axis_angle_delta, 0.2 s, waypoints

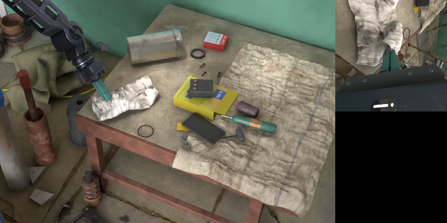R 767 -23 65, 12 -65 -75, 14 -74 66, 2. Camera 172 -1022 1246, 44 51 -74, 76 -65 0

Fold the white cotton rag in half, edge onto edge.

position: 0.3 2.2 -1.9; rotation: 0.23 0.06 -0.97 4.1; gripper: 0.2
